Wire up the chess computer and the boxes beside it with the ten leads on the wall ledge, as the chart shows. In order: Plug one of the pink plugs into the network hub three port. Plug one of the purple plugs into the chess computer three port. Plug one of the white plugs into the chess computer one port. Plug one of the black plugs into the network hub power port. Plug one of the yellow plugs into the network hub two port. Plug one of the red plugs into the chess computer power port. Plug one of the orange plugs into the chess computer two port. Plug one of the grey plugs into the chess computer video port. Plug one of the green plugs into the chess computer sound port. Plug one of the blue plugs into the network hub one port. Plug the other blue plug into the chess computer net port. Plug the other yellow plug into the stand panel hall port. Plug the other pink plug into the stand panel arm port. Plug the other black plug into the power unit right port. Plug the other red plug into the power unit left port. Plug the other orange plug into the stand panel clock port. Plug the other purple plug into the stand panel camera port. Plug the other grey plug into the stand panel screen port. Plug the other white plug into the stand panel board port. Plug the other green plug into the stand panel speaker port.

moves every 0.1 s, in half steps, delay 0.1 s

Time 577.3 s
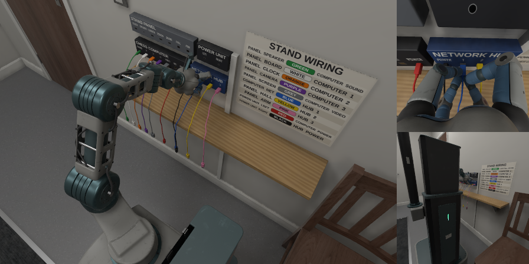C553 R503693463546566560531551420010t500486657i521500625m500515660r485500660e442618368

R500500500
R500500500
hold
hold
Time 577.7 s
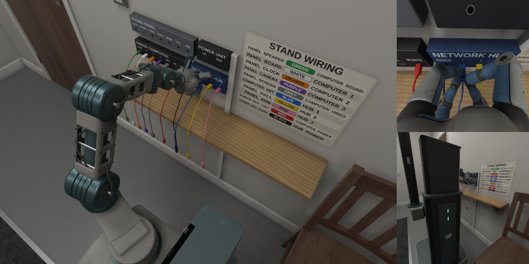C553 R503693463546565560531552420009t500486657i521500625m500514660r485500660e442617368

Rm500488494r513500494
R498500501m500487493
hold
R501500502
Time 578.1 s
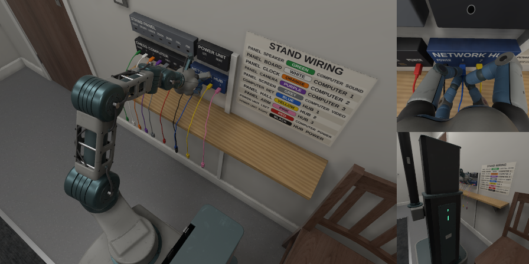C553 R503693463546565560531552420009t500486657i521500625m500514660r485500660e442617368

Rm500488494
hold
hold
hold
hold
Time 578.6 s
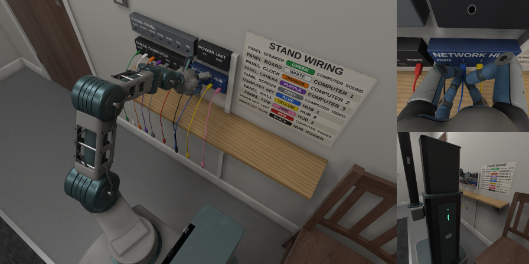C553 R503693463546565560531552420009t500486657i521500625m500514659r486500660e442617368

R501500502
R503500503
R505500506
R508500509
R512500511
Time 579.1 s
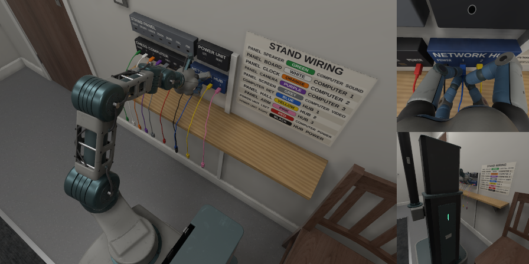C553 R503693463546565560531552420009t500486657i521500625m500514660r485500660e442618368

R514500514
R514500514
R517498517
R518498519
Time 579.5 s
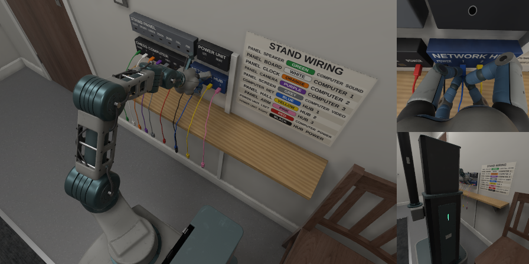C553 R503693464546566560531551420009t500486657i521500625m500514659r485500660e443618369

R519498520
hold
R518500519
R512500511
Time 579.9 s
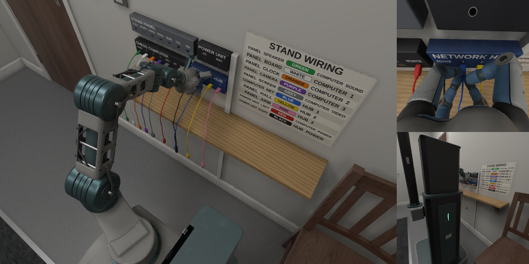C553 R503693464545566559531551420009t500486657i521500625m500514659r485500660e443618369

R507500505
R503500500
R500500497
R497500497
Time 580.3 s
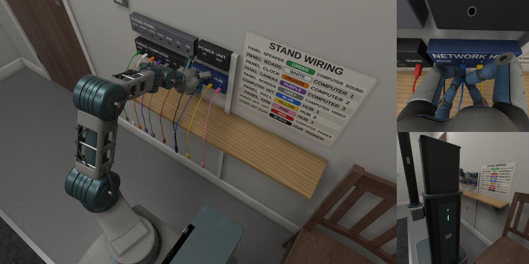C553 R503693463546565560531552420009t500486657i521500625m500514659r485500660e442618368

hold
hold
R501500502
R503500503
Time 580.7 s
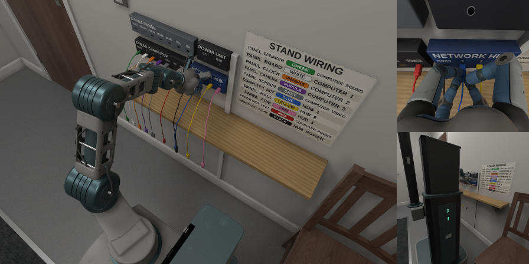C553 R503693463546565560531552420009t500486657i521500625m500514659r486500660e442618368

hold
hold
R503500503m500506500r494500500
hold
Rm500506500r494500500
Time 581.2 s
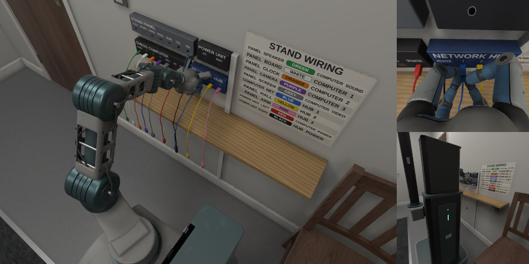C553 R503693464546565560531552420011t500486657i521500625m500516659r484500660e442618368

Rm500506500r493500500
Rm500503500r498500500
Rm500501500r501500500
Rr502500499
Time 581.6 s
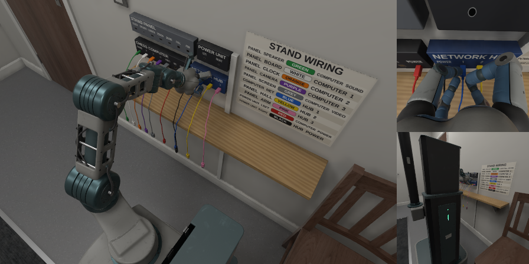C553 R503693464546565560531552420017t500486657i521500625m500521659r479500659e442618368

Rm500500499r501500499
Rr500500499
Rr499500499
hold
Rr499500499
Rm500500499
R499498496
R495494491
R486488480m500501500
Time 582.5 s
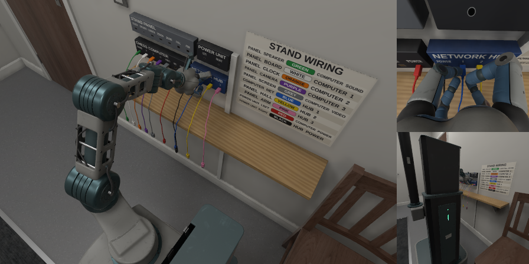C553 R503692463546565560531552420016t500486657i521500625m500521657r478500658e441617367

R478486471499498498500
R468486459495492494500
R461490450487486487500
R451498442479474478500
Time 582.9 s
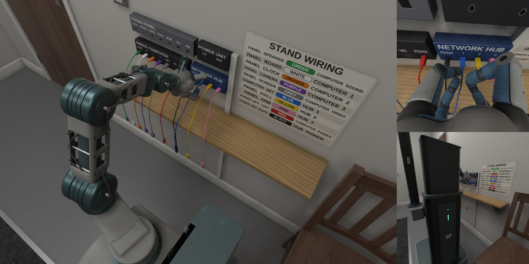C553 R497690455546565560538547420017t500486657i521500625m500522657r478500658e436614359

R447510437472462469500
R446524438462450461500
R444536440456442453500
R446546441454436448500
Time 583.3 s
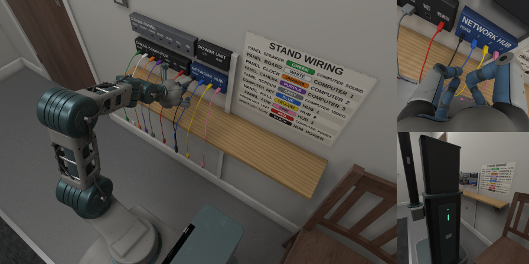C553 R486693443544568559569518429017t500486657i521500625m500522657r478500658e430611351

R448550441454432448500
R451558444454430448500
R456566448455430446500
R462572454457428445500
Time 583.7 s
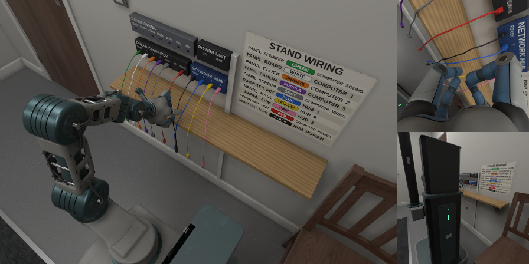C553 R475705431541571557591467475017t500486657i521500625m500522657r478500658e426610345

R470576458457430445500e493518514
R475582461458430444500e494532521
R477586460459430445500e503534531
R483586464461432447500
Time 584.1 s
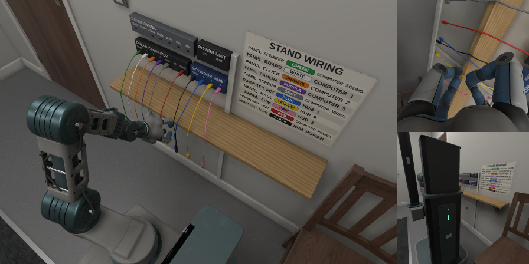C553 R468724421541572557561433541017t500486657i521500625m500522658r478500658e425616350

R487588469462434448500
R491588474466440453500
R497590481471448459500
R504594492477458467500
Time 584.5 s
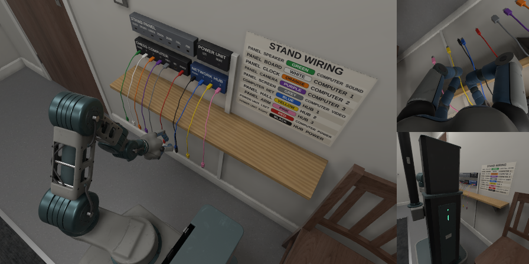C553 R466740416541572556516434573017t500486657i521500625m500522658r478500658e428623360

R508594501481464471500
R511594507485472479500
R512590511487478485500
R512578511490484488500
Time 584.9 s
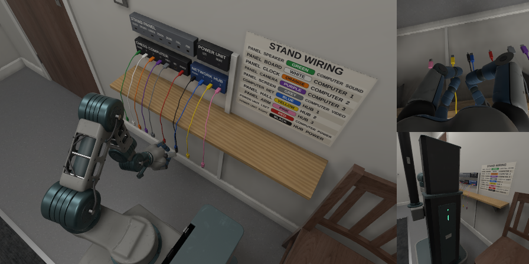C553 R468763416540572557482446582017t500486657i521500625m500522658r478500658e436645380

R511562509493488488500
R505542506496490493500
R503526503497494497500
R503512500
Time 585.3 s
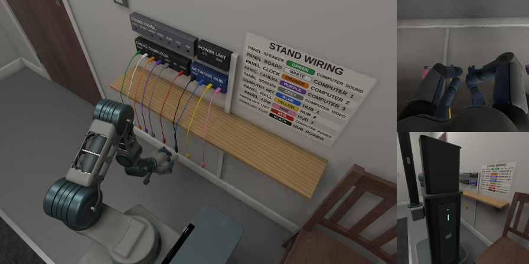C553 R470773418541572557473450582017t500486657i521500625m500522658r478500658e439655385

Re489500465
R500500500500500500500
Re488496463
Re488496463
Re488496463
Re488496463
Re488496463
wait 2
R495500507
R491500511
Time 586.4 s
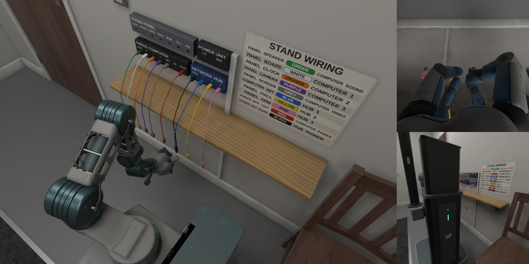C553 R470774418541572557472451582017t500486657i521500625m500522658r478500658e439656385

R483502517
R480502519
R481502518
R487502513
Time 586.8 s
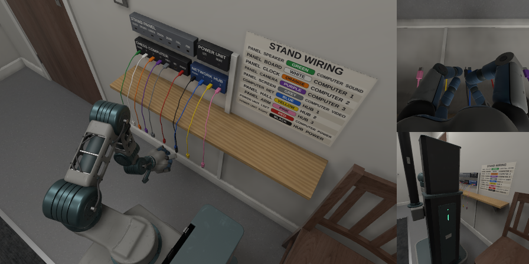C553 R466774422540572557472450582017t500486657i521500625m500522658r478500658e433657385

R494500508
hold
hold
hold
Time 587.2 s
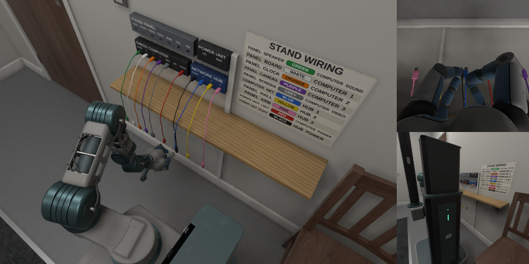C553 R465774423540572557472451582017t500486657i521500625m500522658r478500658e431657385

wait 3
R499502506502500499500
R499504514503500497500
R496508527506500495500
R494512536509500492500
R496510539509500492500
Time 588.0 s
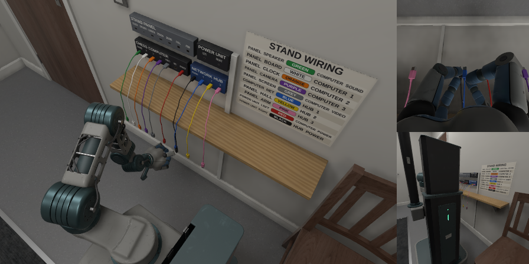C553 R465775426542570558471449581017t500486657i521500625m500522658r478500658e429659386

R501508536508500494500
R506504529
R509502521
R513500515
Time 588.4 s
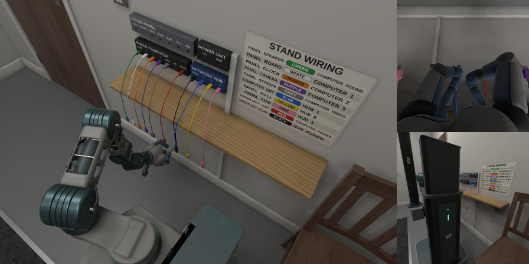C553 R465777434545564562469446578017t500486657i521500625m500522658r478500658e426666387

R513500510
R514500504
R513500497
R513500494
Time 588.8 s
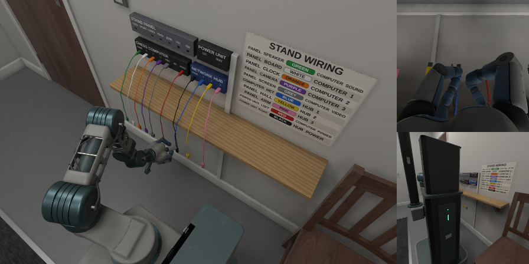C553 R468777436545565562469446579017t500486657i521500625m500522658r478500658e429665388

R513500494
R512500498
R510500502
R508500506
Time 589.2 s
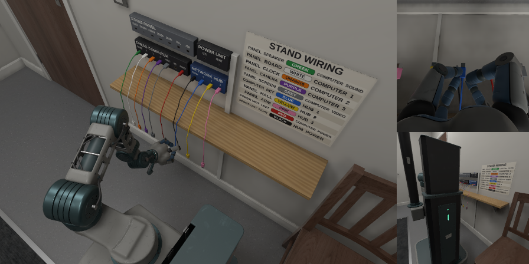C553 R471777435545565562469446579017t500486657i521500625m500522658r478500658e432665389

R506500508
R505500506
R504500505
hold
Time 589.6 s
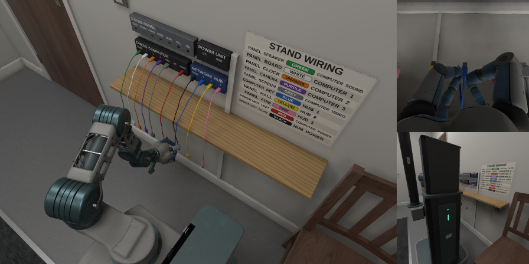C553 R472777436545565562469446579017t500486657i521500625m500522658r478500658e433665389

hold
hold
hold
hold
R500500500503494503500
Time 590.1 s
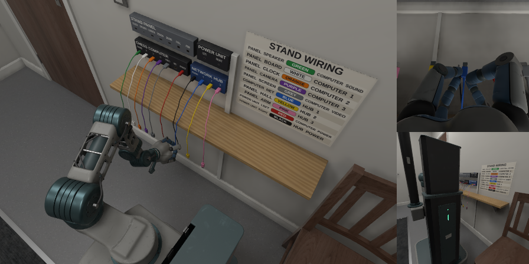C553 R472777437545565562469446578017t500486657i521500625m500522658r478500658e434665389

R500500503505490506500
R503502503506488508500
R501500504508488506500
R503498503
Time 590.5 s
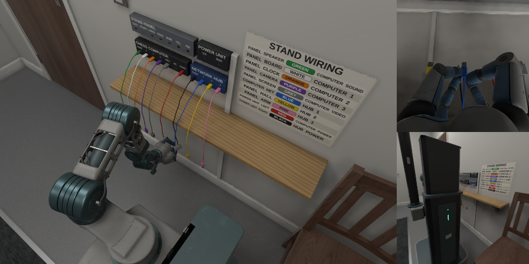C553 R472777437537564568466442574017t500486657i521500625m500522658r478500658e444664391

R501498502503498503500
hold
hold
Rm500496500r504500500
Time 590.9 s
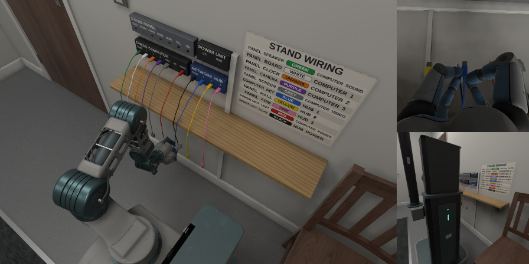C553 R473777438536563569466441573017t500486657i521500625m500522658r478500658e446664392

Rm500494500r506500500
Rm500494500r506500500
Rm500494500r506500500
Rm500494500r506500500
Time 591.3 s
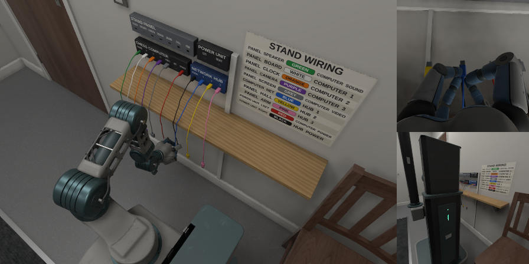C553 R472777438536563569466440573012t500486657i521500625m500517658r484500658e446664392

Rm500494500r506500500
Rm500494500r506500500
Rm500493499r508500498
Rm500492498
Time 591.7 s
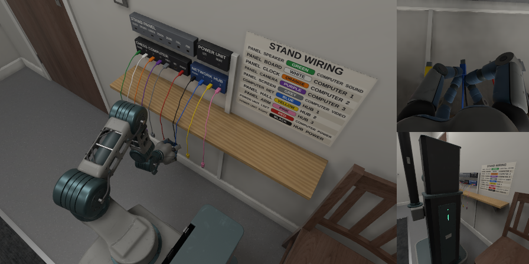C553 R472777438536563569466440573010t500486657i521500625m500515660r486500660e446664392

Rm500492497r508500497
hold
hold
hold
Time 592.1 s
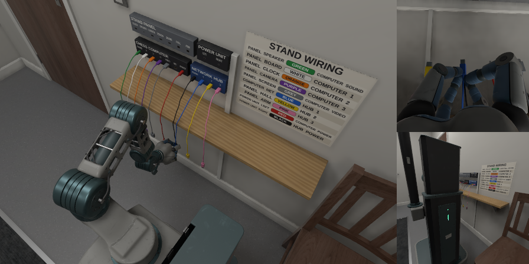C553 R472777438536563569466440573010t500486657i521500625m500515660r486500660e446664392

hold
hold
R497498497
R495494494
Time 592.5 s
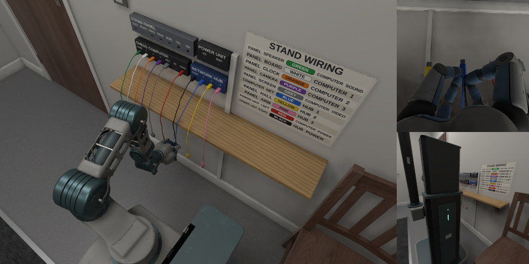C553 R472777438536563569466440573010t500486657i521500625m500515660r486500660e446664392

R490482488499500498500
R487468482496502498500
R482446476494506499500
R478426471493508501500
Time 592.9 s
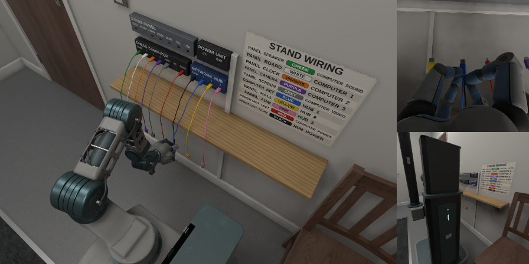C553 R469770434537565566467442575010t500486657i521500625m500515660r486500660e440656388

R474404472494514502500
R475390476498520507500
R477380485506528516500
R481378495512534524500
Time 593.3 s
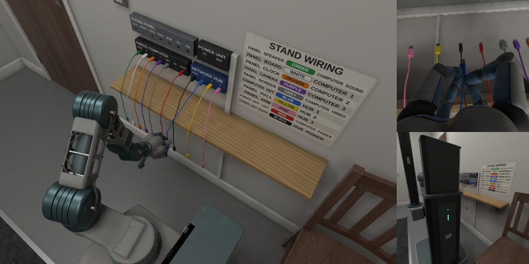C553 R464748428541568561481441579010t500486657i521500625m500515660r486500660e428634374

R484378506521540532500
R486378514528548537500
R491382520533552543500
R493388526537556547500
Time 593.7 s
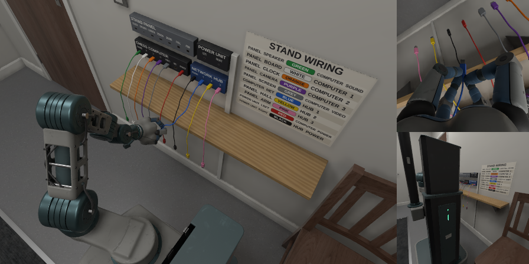C553 R461722431543568560523428565010t500486657i521500625m500515660r486500660e421618355

R500394531539560550500
R504402536542562553500
R508410538545562557500
R511414538544564559500
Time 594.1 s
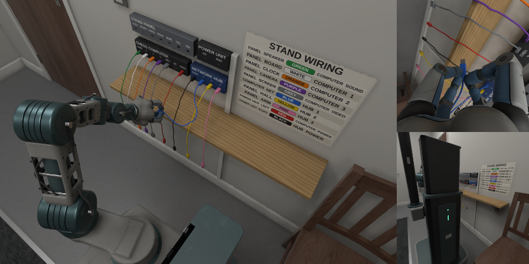C553 R461703437544566561567431527010t500486657i521500625m500515660r486500660e419614346

R511418538544564559500
R512424539544562559500
R510438544544560559500
R510454546543558561500
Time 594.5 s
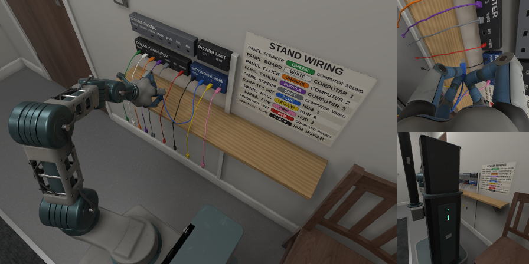C553 R464685446544565562590474464009t500486657i521500625m500514660r486500660e419612343

R504476551541554562500
R502492556541550565500
R500508560540548563500
R499518564537546563500
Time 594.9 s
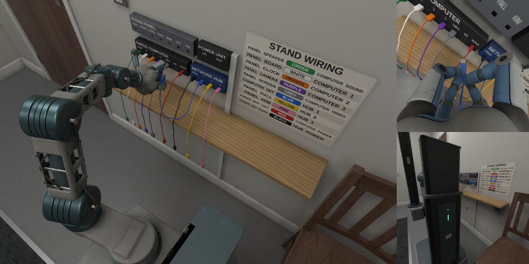C553 R465683458538565566568529432009t500486657i521500625m500514660r486500660e422614351

R497526562533542561500
R502528558528538555500
R508526553522530545500
R509526548515522534500
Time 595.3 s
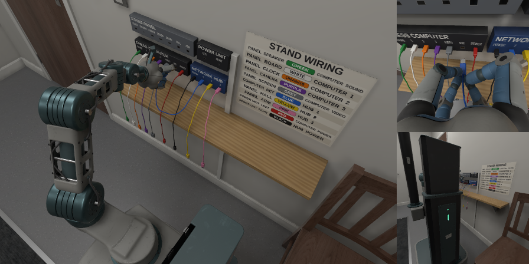C553 R465688471531565569529563428009t500486657i521500625m500514660r486500660e426618362

R512522537509512521500
R513518528506506510500
R511512519
R507508512
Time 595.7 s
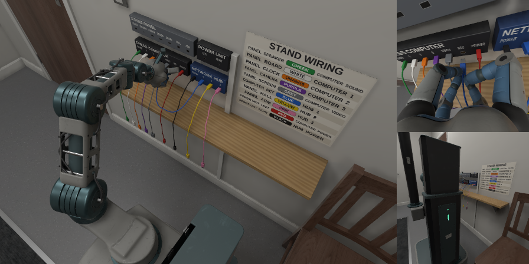C553 R467692477529565570517569429009t500486657i521500625m500514660r486500660e429621367

hold
hold
R500500500
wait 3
R501500502493498498500
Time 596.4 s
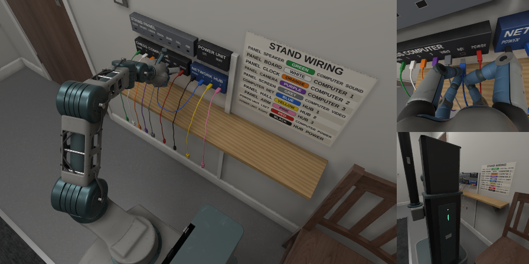C553 R468693478529565570517569430009t500486657i521500625m500514660r486500660e430622369

R502500506487496497500
R504500507485496497500
R502498506485496497500
R500498503490498498500
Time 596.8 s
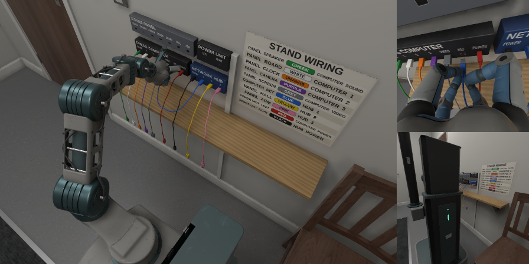C553 R468693479529570565520562424009t500486657i521500625m500514660r486500660e431623372

hold
hold
hold
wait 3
R503500503
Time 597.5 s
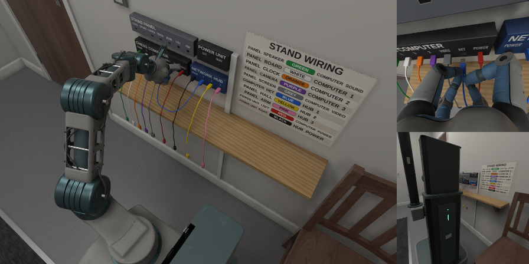C553 R468693479529572563521560423009t500486657i521500625m500514660r486500660e431623372

R505500506
R508500509499500498500
R509500511
R507500512
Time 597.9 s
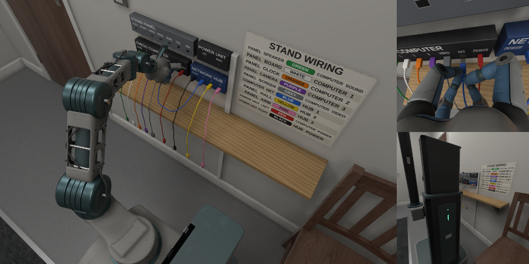C553 R470693481529572563521559422009t500486657i521500625m500514660r486500660e432624374

R508500509
R506500508e502510506
R505498509
R504500507
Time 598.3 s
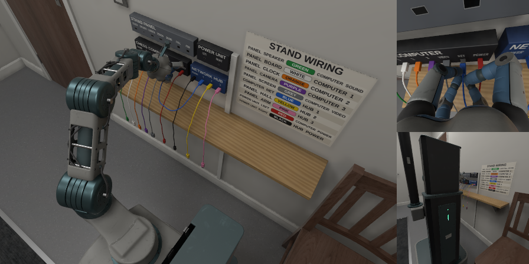C553 R471693483529572563521559422009t500486657i521500625m500514660r486500660e433625376

R505498506
hold
hold
R504500502
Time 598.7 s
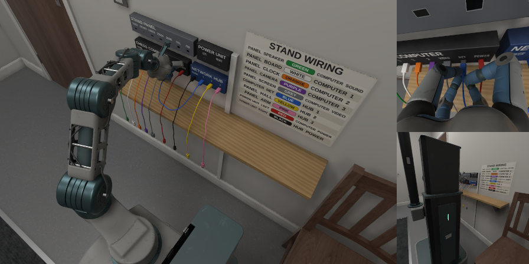C553 R471693484529572563521559422009t500486657i521500625m500514660r486500660e433625376

hold
hold
Rm500493496r506500496
Rt500501501m500488494r511500494
hold
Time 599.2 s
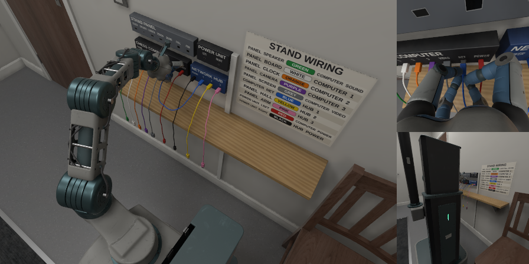C553 R471693484529572563521559422009t500486657i521500625m500514660r486500660e433625376

Rt500501501m500489495
hold
hold
Rt500500499
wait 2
R505500503
R507500505
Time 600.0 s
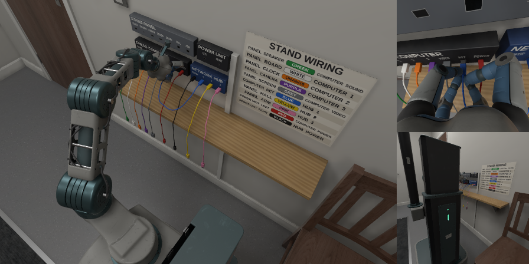C553 R471693484529572563521559422009t500486657i521500625m500514660r486500660e433626376

R509500508
R512500511
R512502511
R513500513t500499501
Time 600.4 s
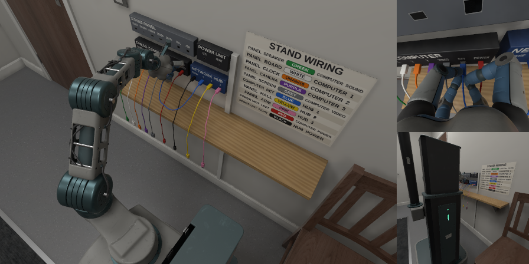C553 R472693484529573562521559422009t500487657i521500625m500514660r486500660e434626377

R516500513
R518500516
R523500518
R521502516
